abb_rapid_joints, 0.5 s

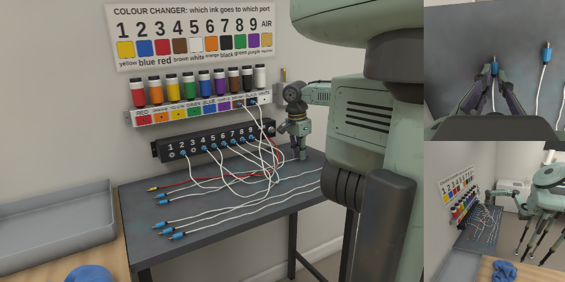R joints 78 99 -88 100 92 -94 116, 678 -273 21, -1 -13 -99, -100 8 0, 12. Torso joints 583. Base. Camera -10 360 416, 88 -35 -33, -40 -91 -8
MoveAbsJ [78.4,98.6,-87.9,99.7,92.2,-93.6,115.9], vmax, fine, tool0;
g_MoveTo 11.6;
Set_torso [583.1];
Set_base [0.0,0.0,0.0];

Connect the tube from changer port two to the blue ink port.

MoveAbsJ [78.6,104.8,-80.5,95.5,98.1,-99.3,100.8], vmax, fine, tool0;
g_MoveTo 0.0;
Set_base [0.1,0.0,0.0];
